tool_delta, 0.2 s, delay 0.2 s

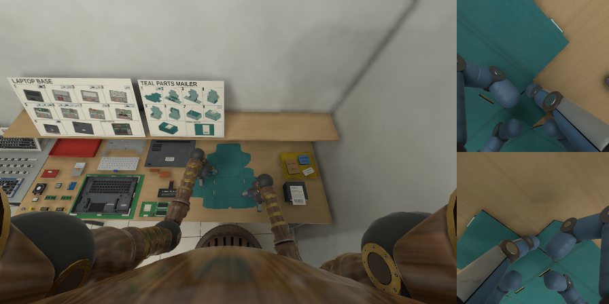R 178 1090 293, 0 100 0, -100 0 1, 15, tips 0 0 178, 34 0 132, 0 34 132, -34 0 132. L -166 1090 440, 0 100 0, -100 0 1, 14, tips 0 -1 179, 34 0 132, 0 -34 132, -34 0 132. Base. Head 0 60. Camera 1108, 0 87 50, 100 0 0

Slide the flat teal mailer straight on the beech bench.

R499498490500500500499t500501500i500500501m500500501r500500501 L483504490500500500502t500502501i500500500m500500500r500500501 B500500500 E499500
